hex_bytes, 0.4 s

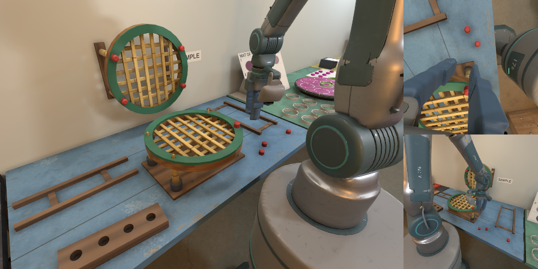R 191 347 667, 0 100 -1, 17 -1 -98, 31. Base. Camera 516, 0 54 84, 100 0 0

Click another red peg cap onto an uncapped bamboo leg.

B6B6A2B337FC7F87FEA8F800800800
